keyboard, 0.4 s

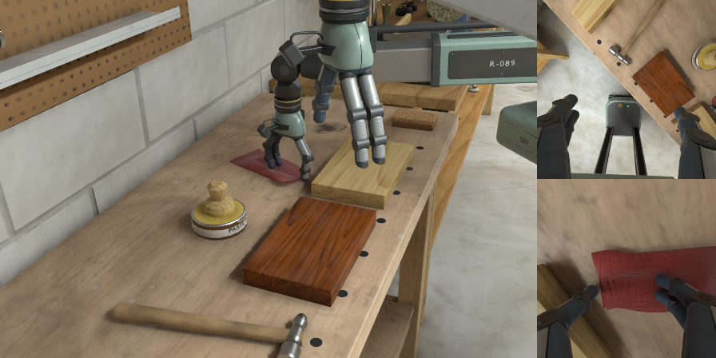R 17 598 1171, -2 100 2, -68 -2 73, 77, tips 0 -48 145, 12 47 147, -12 47 146. L 82 301 687, 0 100 0, -34 0 94, 126, tips 0 75 145, 12 -74 147, -12 -74 147. Camera 615, -2 47 88, 100 5 0

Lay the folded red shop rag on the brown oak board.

R> a1 f1 w1 x20 thumb 0 12 0 index 0 -11 0 middle 0 -12 0
